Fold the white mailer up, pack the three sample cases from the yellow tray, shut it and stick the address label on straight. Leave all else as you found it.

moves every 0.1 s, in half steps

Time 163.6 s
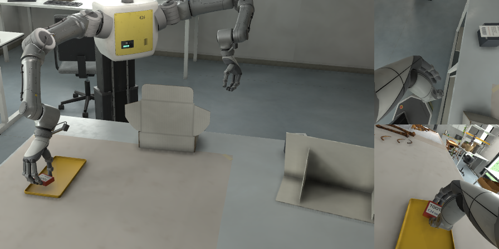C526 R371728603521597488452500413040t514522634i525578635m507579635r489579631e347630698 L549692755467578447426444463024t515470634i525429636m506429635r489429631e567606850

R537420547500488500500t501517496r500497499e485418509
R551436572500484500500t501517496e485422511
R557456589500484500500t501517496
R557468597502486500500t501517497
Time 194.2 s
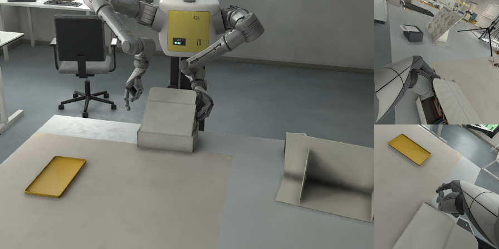C526 R455691696546587483412548504000t528588601i531619631m505543570r489541563e398594760 L512710708458560432410479538001t517460635i525444636m506442635r489444631e566616742

R587528436521500494500e595566435 Lt499490497
R589536443518500495500t500498501 Lt499490497
R590546453512500497500 Lt499490497
R587554465506500498500 Lt499490497
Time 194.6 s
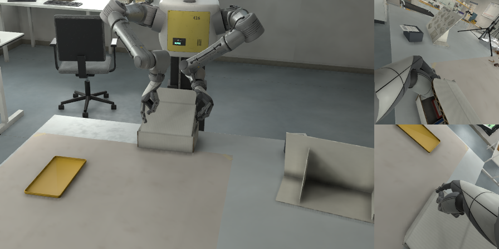C526 R474700685549587494414549511000t527586601i531619631m505543569r489541563e418608748 L512710708458560432410479538001t517460635i525444636m506442635r489444631e566616742

R574562478 Lt499490497
R559566490 Lt499490497
R532564500 Lt499489496
R512554507 Lt499489496
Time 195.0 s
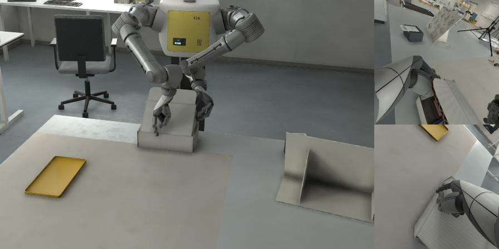C526 R484714683549587494414549511000t527586601i531619631m505543569r489541563e431620744 L512710708458560432410479538001t517460635i525444636m506442635r489444631e565616742

R499532508 Lt499489497
Lt499490497
Lt499490497
R500498502 Lt499490497
Lt499492498i499503499r500501500
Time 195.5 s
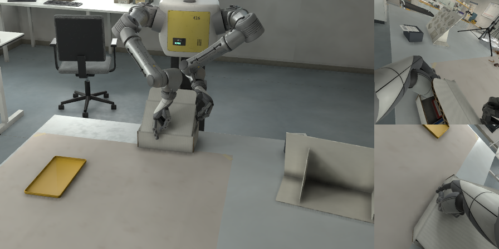C526 R484717683549587494414549510000t527586601i531619631m505543569r489541563e431623744 L512710708458560432410479538001t517460635i525444636m506442635r489444631e566616742

Lt500497500i500501500m500500499r500501500
Lt500501500i500499500m500499500r500499500
hold
Li500496500m500499500r500499500
